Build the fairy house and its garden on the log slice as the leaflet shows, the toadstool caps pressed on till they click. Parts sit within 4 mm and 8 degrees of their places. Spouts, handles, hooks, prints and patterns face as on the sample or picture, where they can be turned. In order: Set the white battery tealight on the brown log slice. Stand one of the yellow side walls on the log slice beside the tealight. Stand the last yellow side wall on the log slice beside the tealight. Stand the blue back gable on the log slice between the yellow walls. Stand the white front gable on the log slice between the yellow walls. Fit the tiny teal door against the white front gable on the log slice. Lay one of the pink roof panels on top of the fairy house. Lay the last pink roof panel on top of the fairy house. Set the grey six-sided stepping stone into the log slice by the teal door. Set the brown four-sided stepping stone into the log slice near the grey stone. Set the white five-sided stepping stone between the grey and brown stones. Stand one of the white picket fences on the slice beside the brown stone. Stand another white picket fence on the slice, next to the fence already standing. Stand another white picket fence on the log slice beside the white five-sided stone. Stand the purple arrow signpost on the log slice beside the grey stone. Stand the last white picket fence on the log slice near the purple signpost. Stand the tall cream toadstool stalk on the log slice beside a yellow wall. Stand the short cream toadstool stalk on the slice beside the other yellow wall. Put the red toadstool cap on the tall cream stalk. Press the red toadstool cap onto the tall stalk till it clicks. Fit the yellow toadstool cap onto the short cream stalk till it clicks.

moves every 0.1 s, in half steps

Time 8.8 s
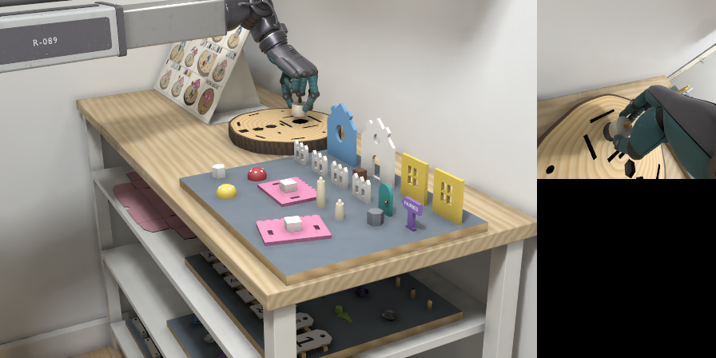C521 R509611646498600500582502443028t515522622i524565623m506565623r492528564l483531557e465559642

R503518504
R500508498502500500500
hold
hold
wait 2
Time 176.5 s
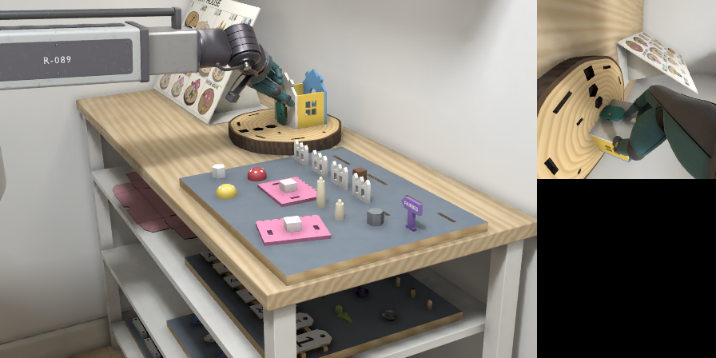C521 R498605636568567531456503590021t515520622i515575623m507536586r491531578l481532570e456565585

R502508500
hold
R504506499i501500500
R502500500500500500500
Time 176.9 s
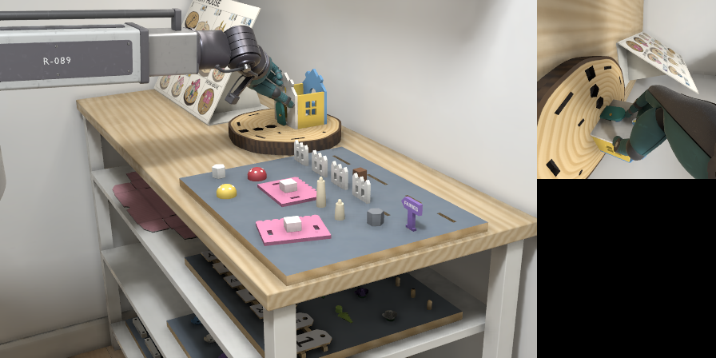C521 R498606636568567531456502590021t515520622i514575623m507536586r491531578l481532570e457566585

R502500500i502499500
hold
hold
hold
hold
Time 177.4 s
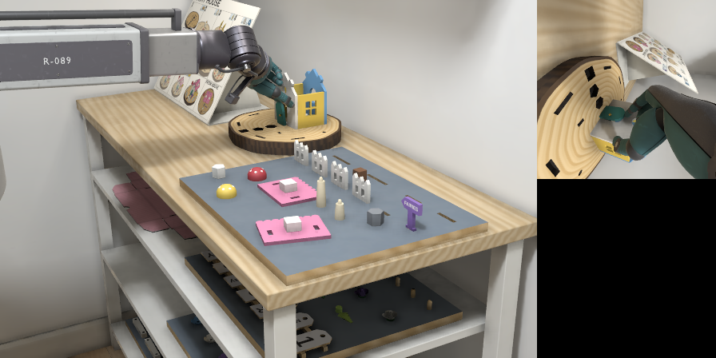C521 R498605636568567531456502590021t515520622i515575623m507536586r491531578l481532570e456566585

R502494500
R500488498
R493486495
R488484492i499500500
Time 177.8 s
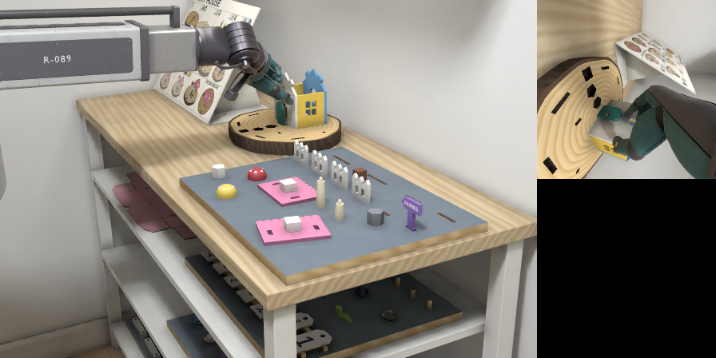C521 R497603635568567531456503590021t515520622i516575623m507536586r491531578l481532570e456564584

R486484492
R489486494
R493492497
hold
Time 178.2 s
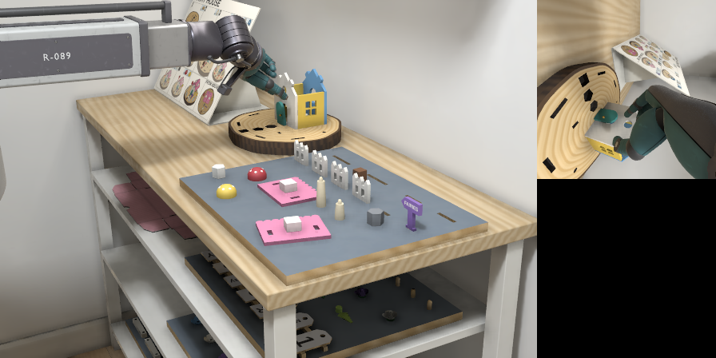C521 R494600634568567531456503590021t515520622i515575623m507536586r491531578l481532570e453562583

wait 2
Rt500497501i501505500m499502504
Rt500488502i501514500m498513519
Rt500478501i503522498m498539534
Rt501477499i506522496m500559530
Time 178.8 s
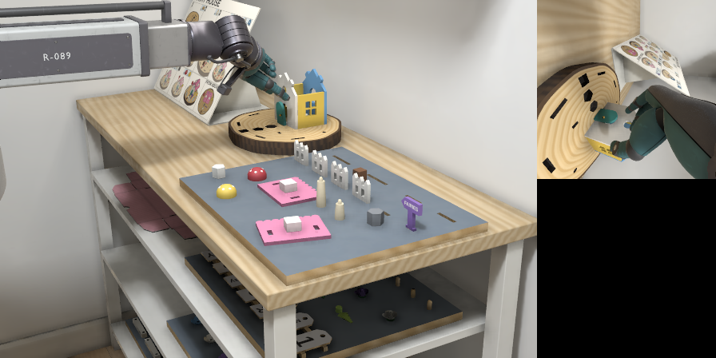C521 R494600634568567531456503590046t515508624i516589622m505550607r491531578l481532570e453562583

Rt500482498i506515497m501548516
Ri505507498m502529502
Rm501515499
hold
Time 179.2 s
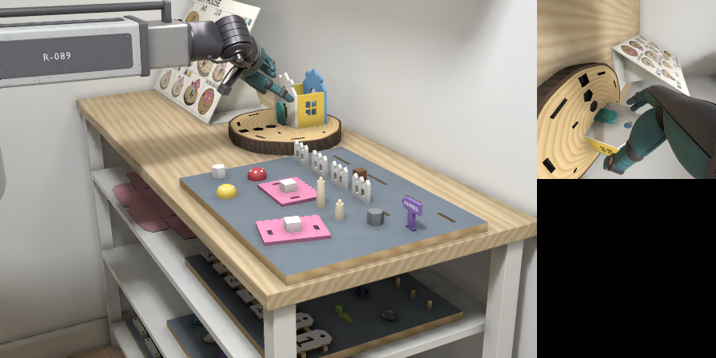C521 R494600634568567531456503590093t515491622i523603619m506599623r491531578l481532570e453562583

R501498496t500502500i501499500m500496500
R502492479498500502500t500506500i500496501m500490500
R505484460497500507500t500509500i500493502m500487500
R506486434494500513500t500510500i500491503m500489500
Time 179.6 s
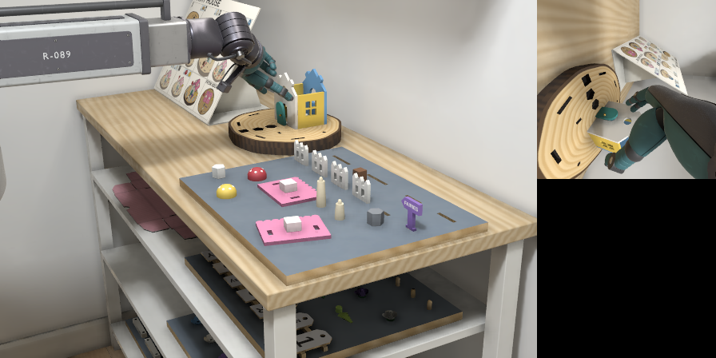C521 R494599631567568530456503590089t515494622i524601620m506596623r491531578l481532570e453559580

R508492413492500520500t500510500i500491503m500489500
R510498402491502526500t500511500i500490502m500489500
R510502400487502531500t500510500i500491501m500490500
R510504400487500531500t500508500i500490500m500495500
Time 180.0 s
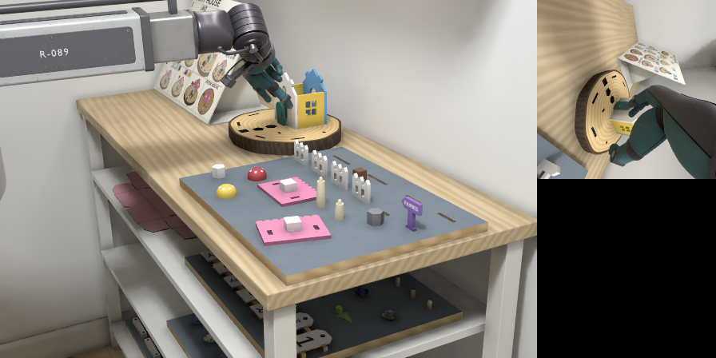C521 R496598609553581525456501590060t515509622i524587623m506581623r491531578l481532571e460555566

R510506400487502529500t500507500i500490500m500496500
R510510400485502529500t500506500i500496500
R510512402486502531500t500502500i500497500
R512512400486502531500i500497500m500497500r500500499l501500500
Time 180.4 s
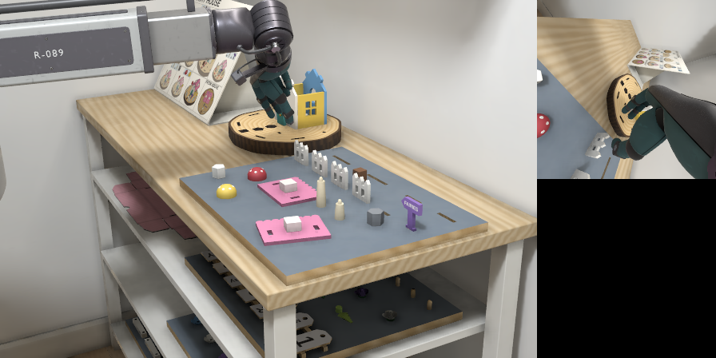C521 R496600590536592517457500590047t515516622i524579623m506577623r491531578l481532571e470552551

R512514400485502529500t500497500i500499500m501500500
R510516402487500529500t500501500i500499500
R510520402487500531500t500503500i500498500m501500500
R510524402485502529500t501509498i500496499m500496499r500499497l501500498
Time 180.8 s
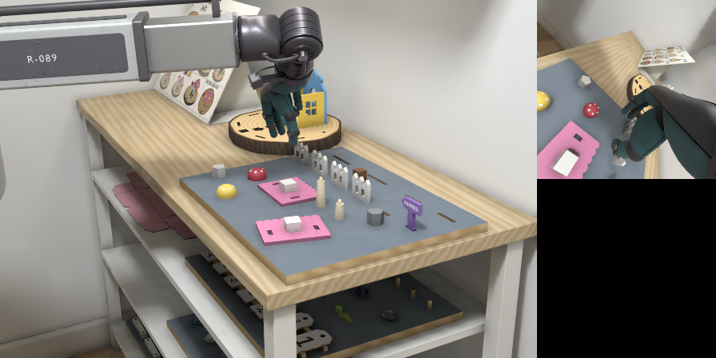C521 R498603565513599507458499591045t515516622i524577623m507577623r491531578l482532570e482554537

R509528409486502525500t500502500i500501500m500501500r501500500l500501501
R507534429491500518500i500502500r500500501
R506538454496500509500r500500501
R502532477
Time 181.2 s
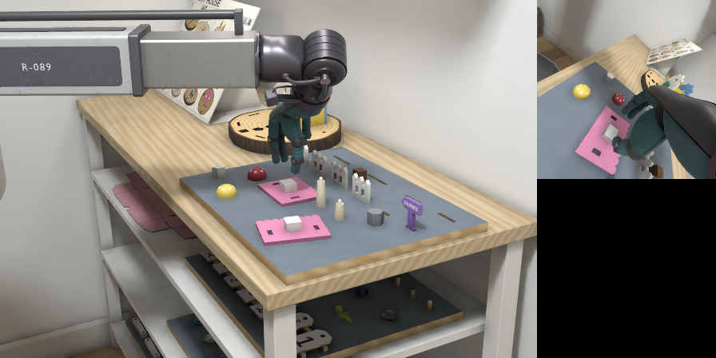C521 R499611549499600501458498591043t515519622i524577623m507577623r491531579l481532571e489560526

R501520494l501500500
R502512500
hold
hold
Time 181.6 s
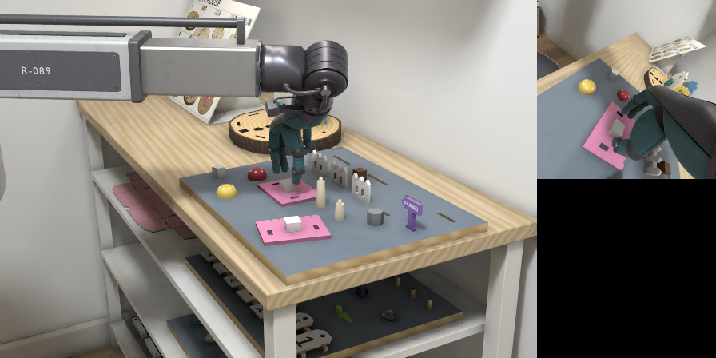C521 R499614548499600501458499591044t515518622i524577623m507577623r491531578l482532570e489562525

hold
hold
R500500502
hold
R500500502
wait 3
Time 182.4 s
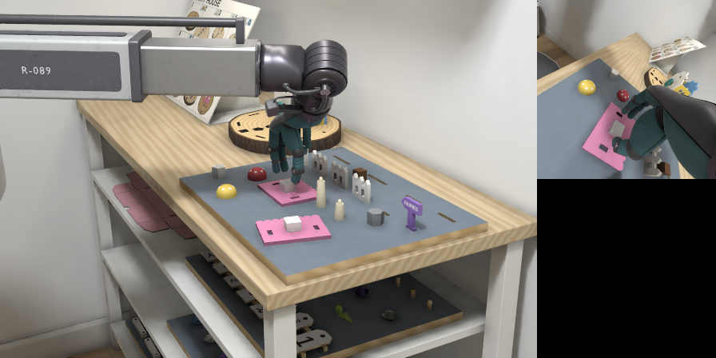C521 R498614548499600501458499591044t515518622i524577623m507577623r491531578l482532570e489562525

R502510502t500504500i500497500m499497500
R500520502t500505500i500495500m499495500
R500522500t500505500m500495500
R502518500498500498500t500505500i500496500m500495500
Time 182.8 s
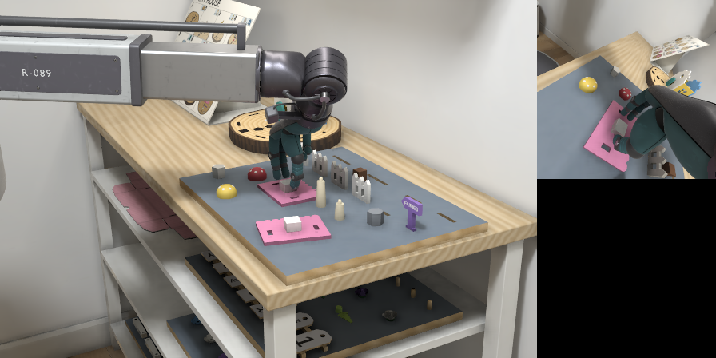C521 R498617548499600501458499591035t515522622i524573623m506573623r491531578l482532570e489565526

R502514500t500504500i500496500m500495500
R500508502500500500500t500504500i500496500m500495500
Rt500505500i500496500m500495500
Rt500505500i500496500m500495500
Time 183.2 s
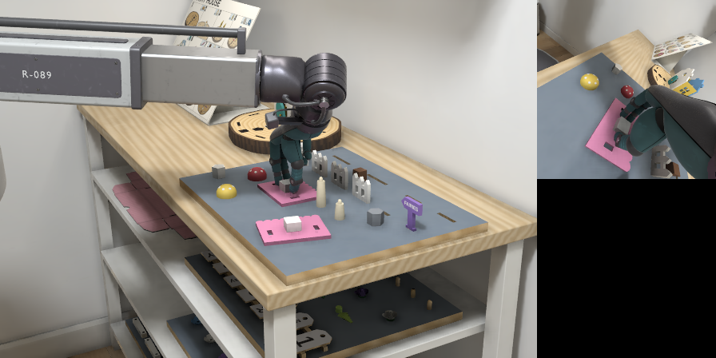C521 R498619548500600500459500591025t515527622i523568623m506567623r491531578l482532570e489566526

Rt500505500i500496500m500495500
R502502500t500500499i500495500m501500500
Rt500502499i500498500m500499499
Rt501510497i500497499m500495498r500500498l501500499
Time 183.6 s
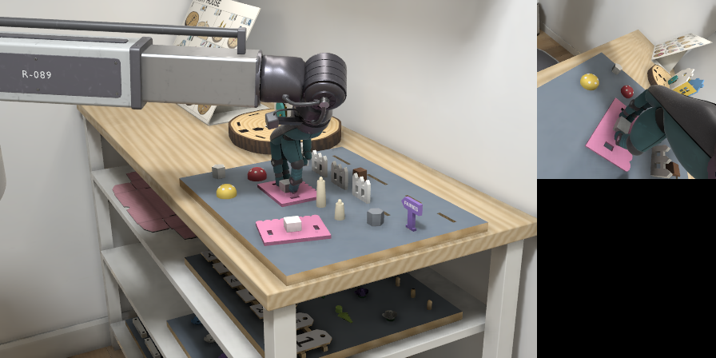C521 R498619548500600500458500591022t515528622i524565623m507565623r491531578l482532570e489566526

Rt502519494i499493498m499491497r500499496l501499496
Rt502523491i498490497m499488495l502499496
Rt502522492m499488496r500499496l502499496
Rt502521492r500499496l502499496
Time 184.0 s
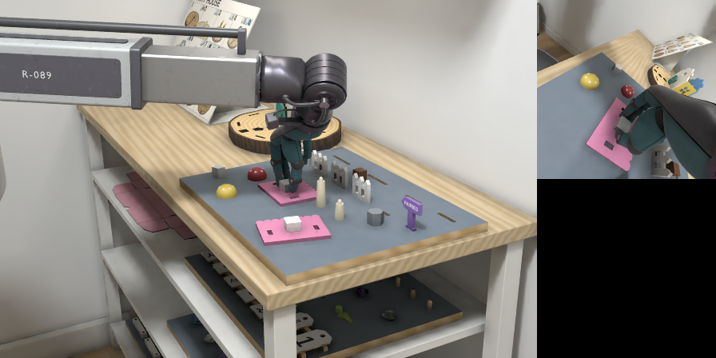C521 R499619548500600500458500591019t515531622i523565623m506564623r492530575l483531567e489566526

R500496502i499489497r500499496l501499496
R501484506r500499496l501499496
R504472511502504498500r500499496l501500497
R508466529503514495500i499490498r500499496l500500497
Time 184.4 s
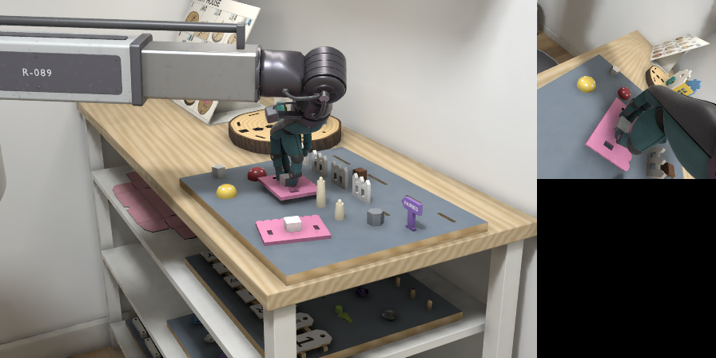C521 R499616549500600500459500591019t516530622i523564623m506564623r492529571l484530561e488563527

R511464547507526495500r500499496
R512470551511532496500r500499496l500500498
R511476549514534499500
R513476548515534503500t501521492r500500497l500501499
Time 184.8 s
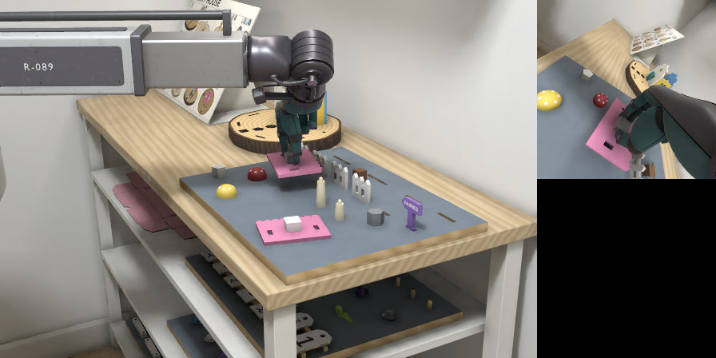C521 R501609560504600507481494598019t516531622i524565623m506564623r492528567l483530558e483559531

R513476548516534507500
R514478550516532509500
R514478554515530514500m500489495r500501497
R515478556515530515500
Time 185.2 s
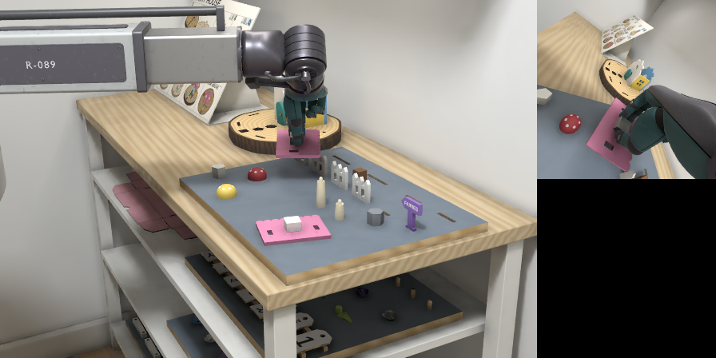C521 R504604572499599517506483598019t515531622i524564623m506564623r492528565l483531557e481558535

R517478556515530517500
R517480556514528520500
R517480558514528520500
R515480558512528520500
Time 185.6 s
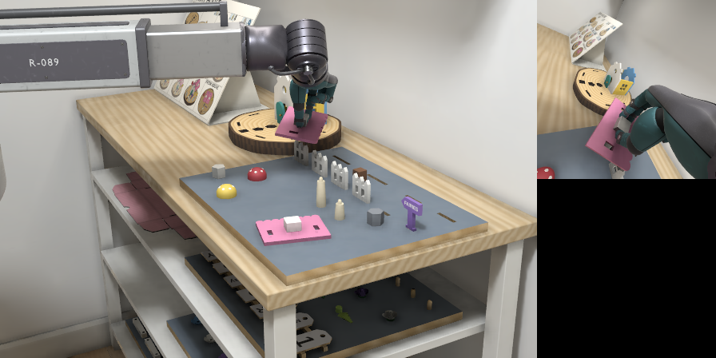C521 R507599585489595528531476592019t515530622i524564623m507564623r492529564l483531557e482557542

R515482558510528521500
R515482558510528522500
R515482558510528522500
R515482558508528523500
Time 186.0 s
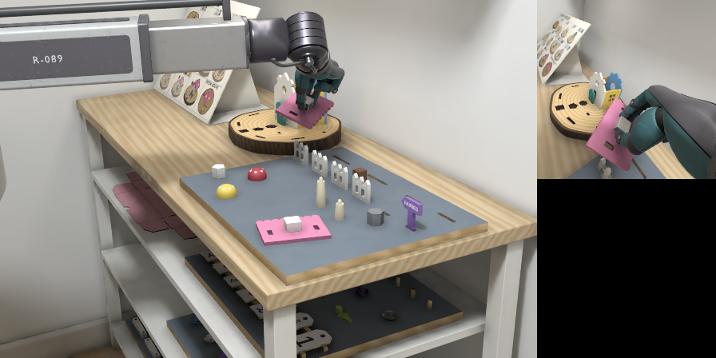C521 R509595597481591537551477583019t515530622i524564623m507564623r492529564l483531557e483556551

R515482558508530523500
R513484559508530521500
R513486557506528521500
R513486557504528524500
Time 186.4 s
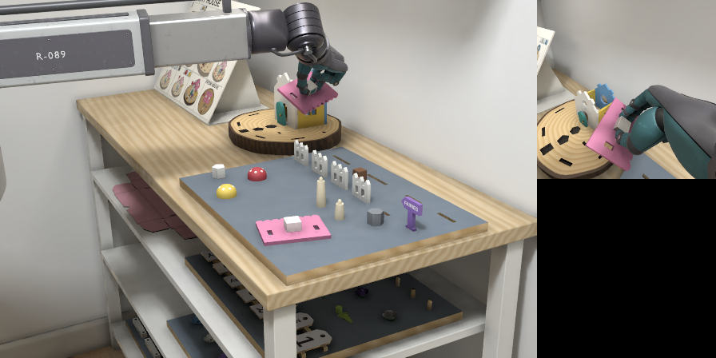C521 R512591612474584547573485566019t515531622i524564623m507564623r492529564l483531557e483554562

R513486559504528524500
R514488563506526523500
R513490567506524523500
R506500564503518518500
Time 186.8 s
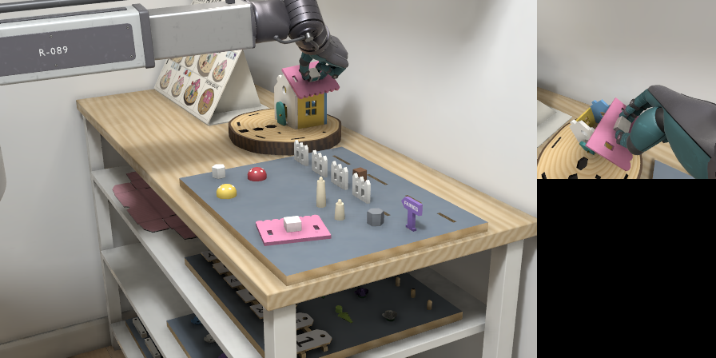C521 R515588626469577556587498550019t515531622i524564623m507564623r492529564l483531557e484552574

R501510557502510510500t503521492
R497516537501504504500
R497514517
R499506504
